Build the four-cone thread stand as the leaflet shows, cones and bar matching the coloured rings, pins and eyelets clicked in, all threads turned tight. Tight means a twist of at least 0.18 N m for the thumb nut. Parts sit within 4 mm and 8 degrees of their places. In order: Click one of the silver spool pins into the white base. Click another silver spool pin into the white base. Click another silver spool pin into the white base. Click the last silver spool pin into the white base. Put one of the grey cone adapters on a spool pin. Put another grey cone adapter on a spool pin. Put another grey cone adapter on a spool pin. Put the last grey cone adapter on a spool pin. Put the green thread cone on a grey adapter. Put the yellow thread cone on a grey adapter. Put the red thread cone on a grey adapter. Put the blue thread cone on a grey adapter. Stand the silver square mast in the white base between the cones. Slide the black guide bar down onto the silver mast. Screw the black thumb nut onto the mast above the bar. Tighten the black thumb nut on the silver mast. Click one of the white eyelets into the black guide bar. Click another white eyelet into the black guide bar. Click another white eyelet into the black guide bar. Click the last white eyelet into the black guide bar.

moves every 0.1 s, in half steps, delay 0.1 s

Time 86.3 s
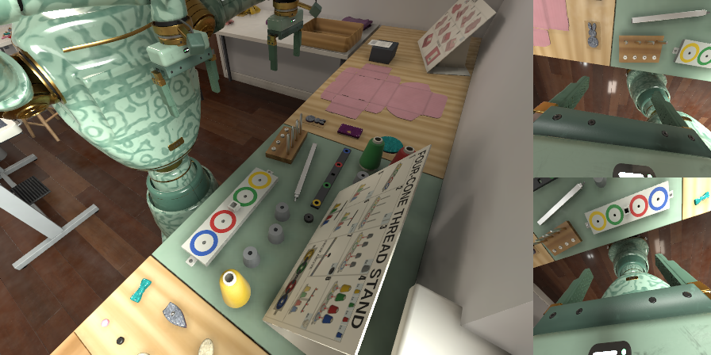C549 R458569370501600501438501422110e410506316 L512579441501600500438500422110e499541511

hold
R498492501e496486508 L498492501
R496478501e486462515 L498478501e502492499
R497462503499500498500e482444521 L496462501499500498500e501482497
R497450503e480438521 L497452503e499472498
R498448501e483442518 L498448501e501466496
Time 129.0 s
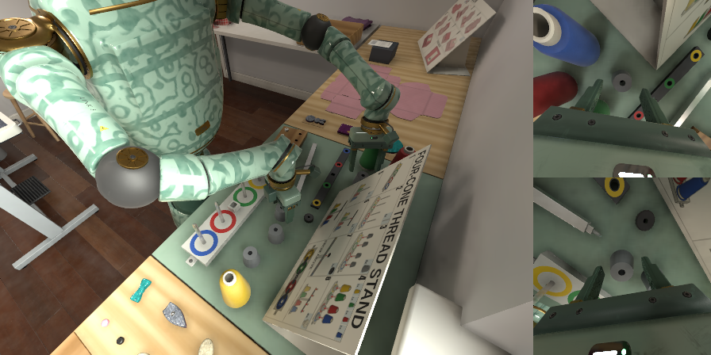C549 R504644344501600500544500410043e447562308 L568635374499597474400501507065e534563449

R500498500500500500490
R500494500500500500490
R496474501500500500490
R491448505
R478426511
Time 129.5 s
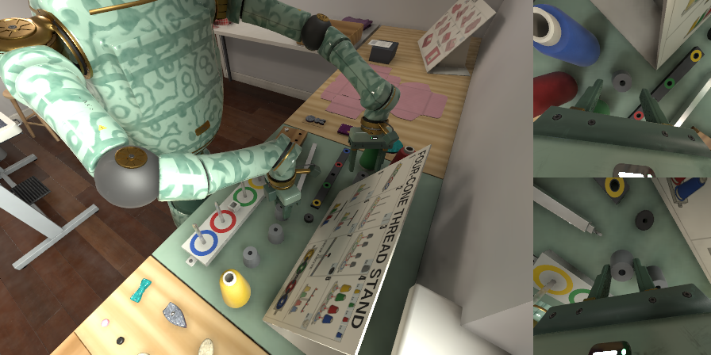C549 R504640344501600500544500410039e447559306 L569635374499597474400500507065e534563449

R463414521
R448414528
R439420533
R432428537
R429436540
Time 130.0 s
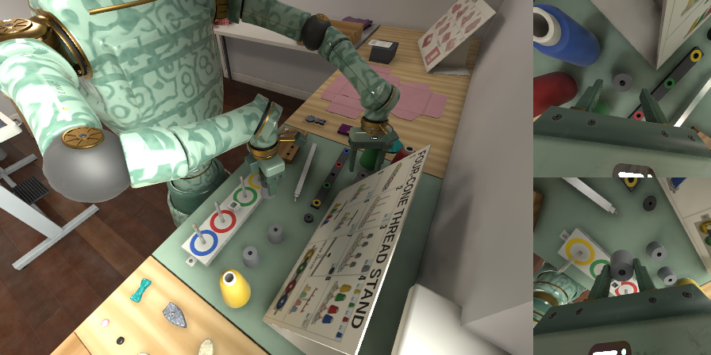C549 R492618350502600500544499410039e443543299 L568635374499597474400500507065e534563449

R431452539
R436470536
R457496523
R478516511
R493518504
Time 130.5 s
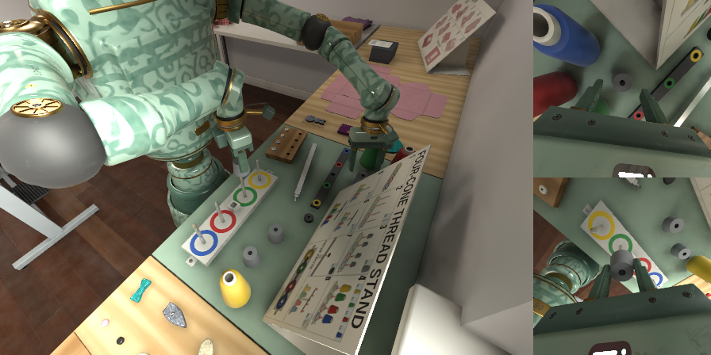C549 R477610359501600500544500410039e442538298 L568635374499597474400500507065e534563449

R499512503
hold
hold
hold
R498508501
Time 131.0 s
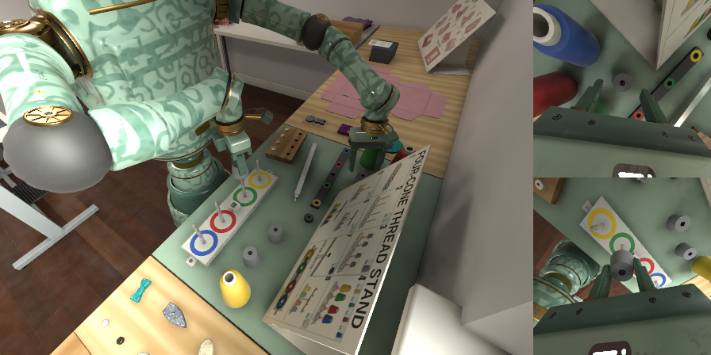C549 R477613359501600500544500410039e442540298 L568635374499597474400501507065e534563449

R498516501500502500500
R498520501
R498524501
R500534500
R500546500
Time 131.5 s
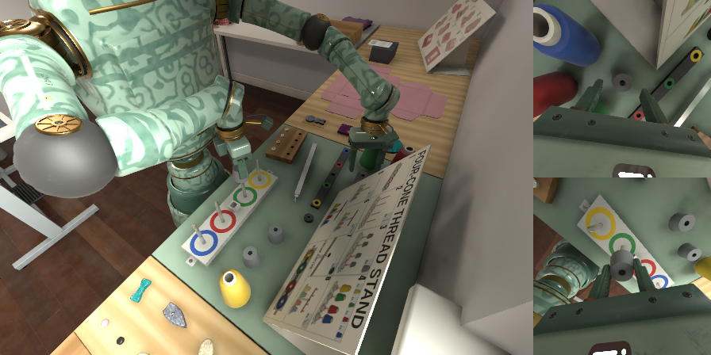C549 R477618359500600500543500410039e442544299 L568635374499597474400501507065e534563449

R498562501
R498572501
R498564501
R500550500
R500534500
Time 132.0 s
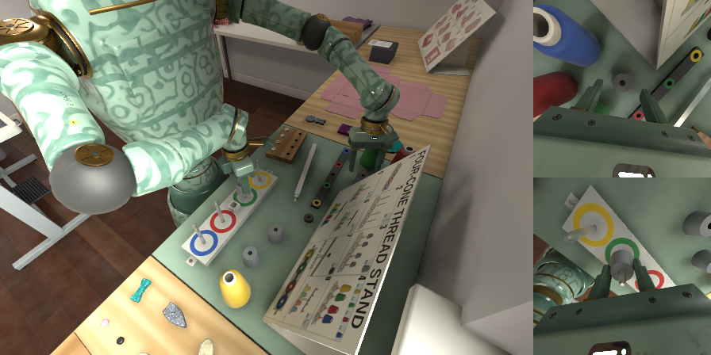C549 R477635359500600500543500410039e442556301 L568635374499597474400501507065e534563449

R498524501499500498519
R498512501
R498504501500500500500
hold
hold
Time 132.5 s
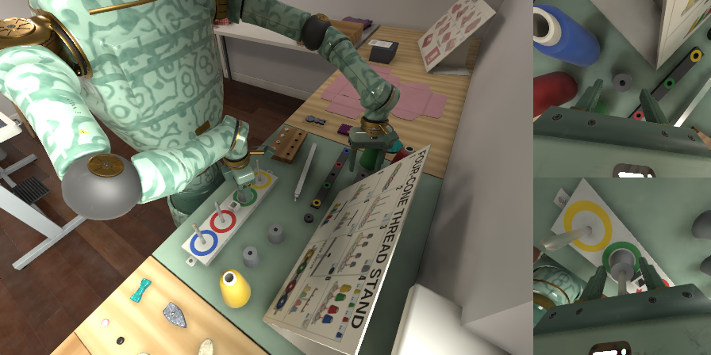C549 R476640359501600500543500410058e441559301 L568635374499597474400501507065e534563449

hold
R500474500
R500448500
R500426500
R501414496
R510408484
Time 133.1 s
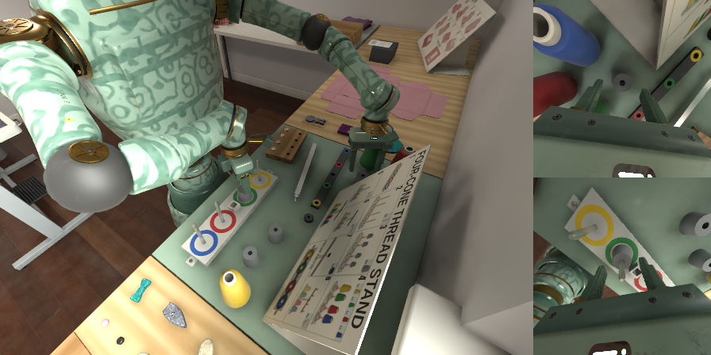C549 R477625359501600500543499410058e442548299 L568635374499597474400500507065e534563449

R520414470501500502508
R534440451
R546472434
R550504429
R552528428
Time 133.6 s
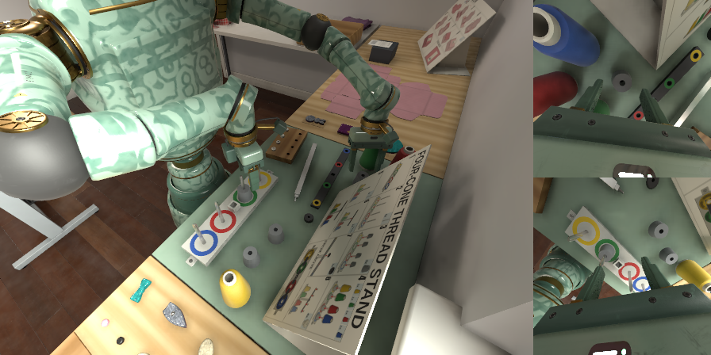C549 R487612345500600501543500410066e437539295 L568635374499597474400501507065e534563449

R549548431
R545560437
R538570443
R533572453
R520560472
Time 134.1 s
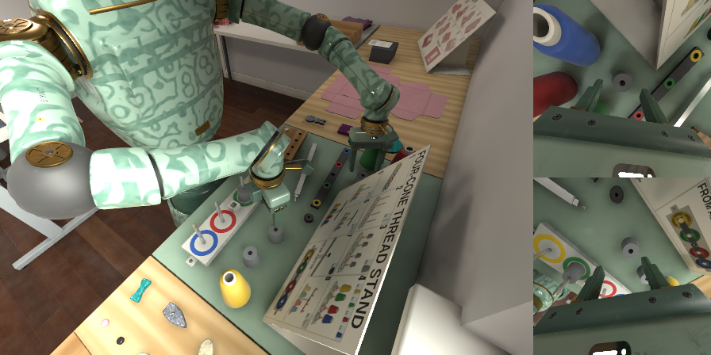C549 R498629328500600501543501410066e437551296 L568635374499597474400501507065e534563449

R507540489
R501524497
R500514500
hold
hold
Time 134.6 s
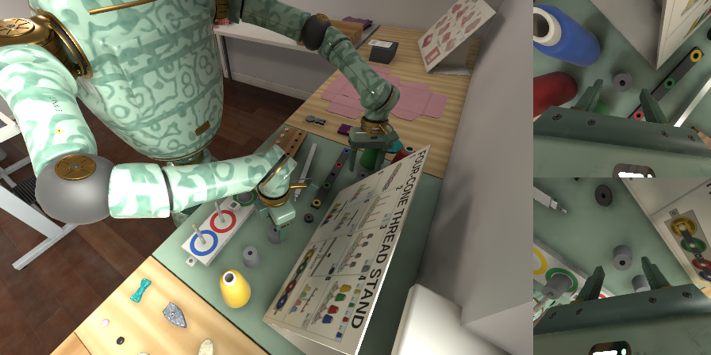C549 R499635326500600500543500410066e438555298 L568635374499597474400501507065e534563449

hold
R498518501499498498500
R498536501
R498540501
R500532500
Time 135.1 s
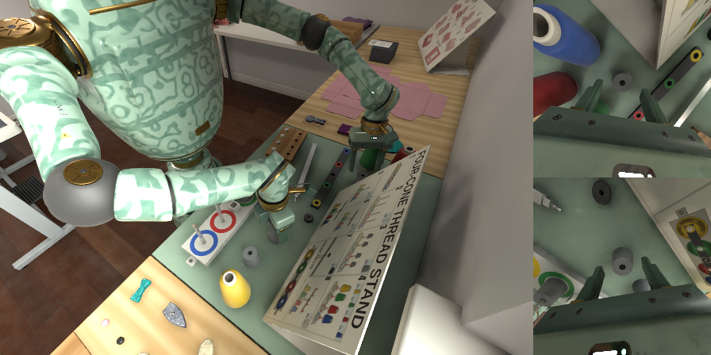C549 R499641326501600500544500410066e438559299 L568635374499597474400500507065e534563449

R498520501
hold
hold
R500498500500500500460
R500498500500500500460
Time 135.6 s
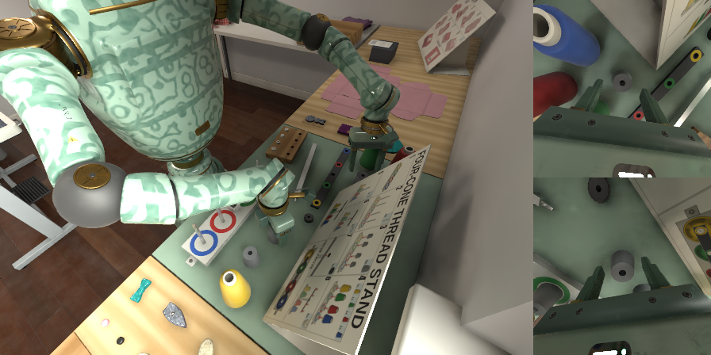C549 R499644326501600500544500410051e438561299 L568635374499597474400501507065e534563449

R500500500500500500460
R498500501500500500490
R498494501500500500490
R494470502498500501490
R488444502
R468422511500500500500
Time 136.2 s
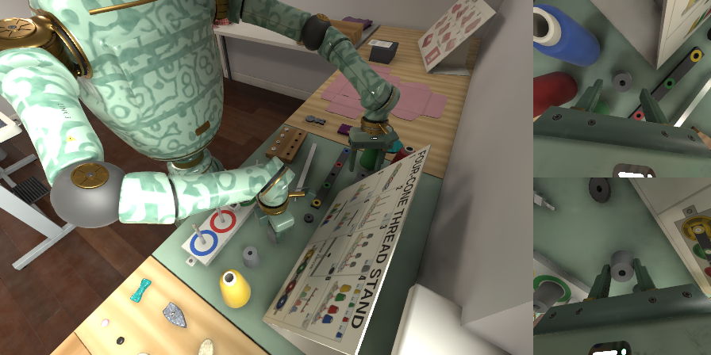C549 R499640326501600499544499410039e437557297 L569635374499597474400500507065e534563449

R447412517
R429416521
R420424524
R414432526
R409440530
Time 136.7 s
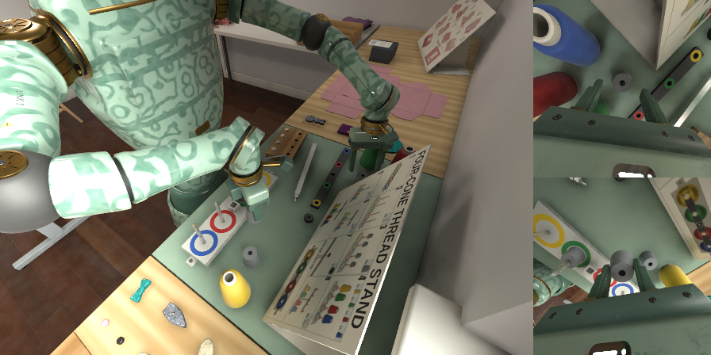C549 R482618331502600499544498410039e425543288 L568635374499597474400500507065e534563449

R409456530
R416472526
R445498518
R474518511
R490520503
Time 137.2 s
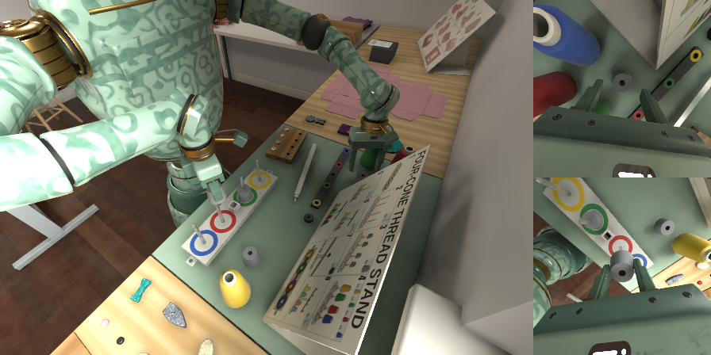C549 R463611338501600499544499410039e416540285 L568635374499597474400501507065e534563449

R496512501502500499500
hold
hold
hold
R500504500
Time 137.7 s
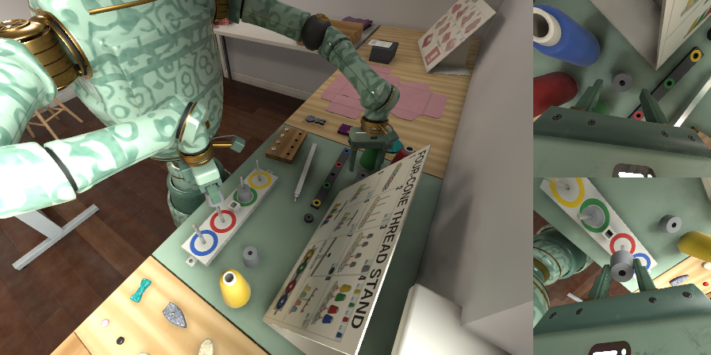C549 R462614338501600500544500410039e416541285 L568635374499597474400501507065e534563449

R497510499498502501500
R497516499
R500522500
R498534501
R498546501
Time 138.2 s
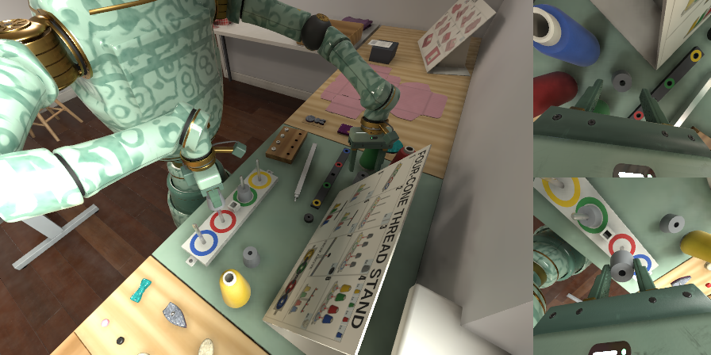C549 R462620337501600499543499410039e416545285 L568635374499597474400501507065e534563449

R500562500
R500572500
R498564501
R498548501
R500534500
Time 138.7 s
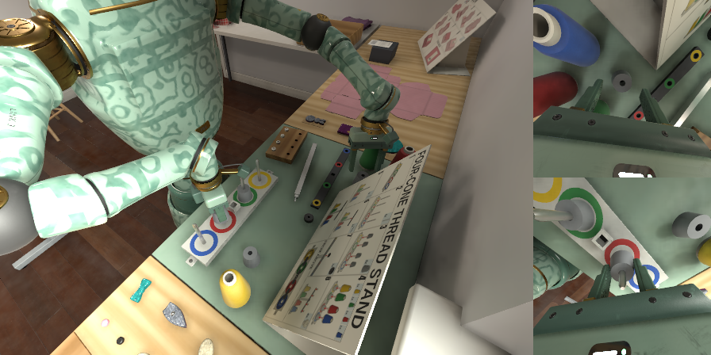C549 R462635337501600499543499410039e417554287 L568635374499597474400501507065e534563449

R498524501500500500519
R498512501
hold
R500500500
hold
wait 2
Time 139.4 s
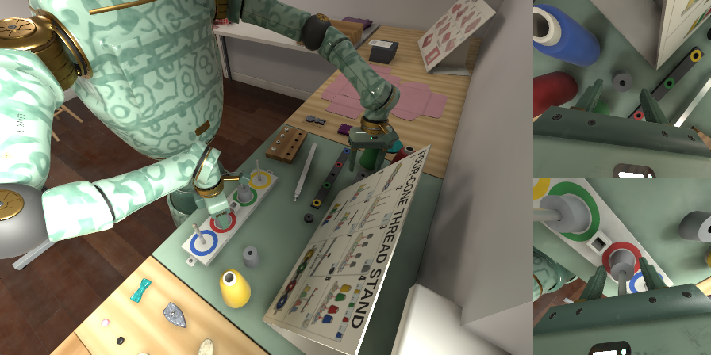C549 R462640337500600499543499410058e417558288 L568635374499597474400501507065e534563449

R500470500 L499518496501500502500
R500440500500498500500 L499536492
R502416499503490497500 L498540488502500499500
R504402494504482492500 L499532490
R513402477505478490500 L499518496
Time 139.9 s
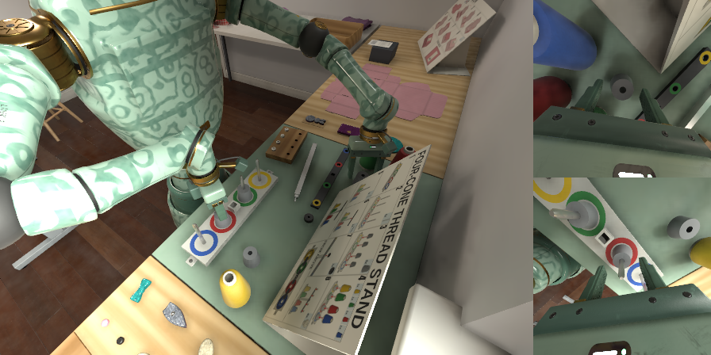C549 R463623337504600501549499413058e414548285 L568643372498597475400500507065e531567443

R526418458507474489508 L500504500500500500460
R540458436510472491500 L500500500500500500460
R548500421510472491500 L500500500500500500460
R551536418509472489500 L500500500500500500461
R548558428509472489500
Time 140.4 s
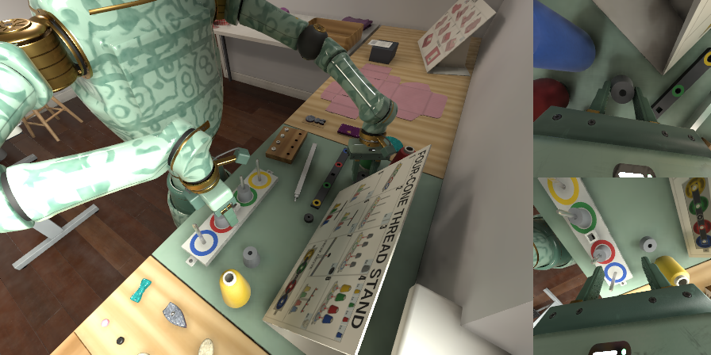C549 R473616320512599511570500428066e404545282 L568644372498597475400500507039e531567443

R545574437509472489500
R538580450508474491500 L498496501
R526572470506482492500 L492480501
R515556493504490494500 L480460502
R505530503 L451446504
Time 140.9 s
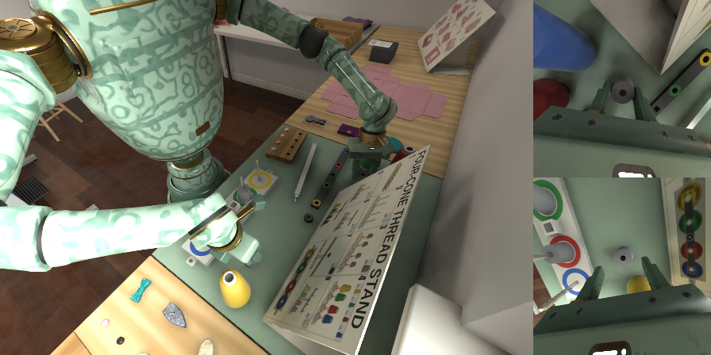C549 R482634309515597521583500444066e407556285 L567640372498597475400500507039e533565446

L422442505
L406446508e517466547
L399450508
L397454506
L394456505
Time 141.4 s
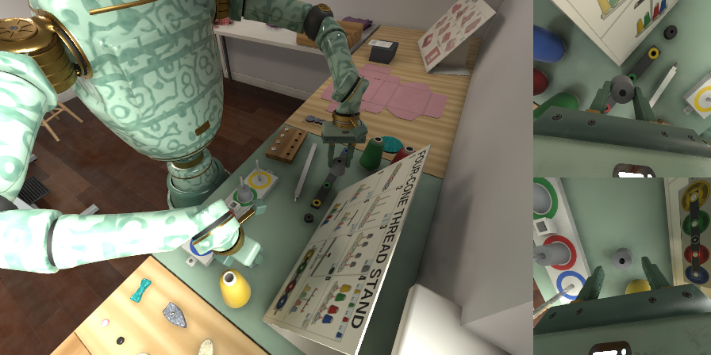C549 R482635309515597521583499444066e407557285 L543625373499597474400501506039e537557457

L395458507
L395460507
L394462505
L392464506
L392466506
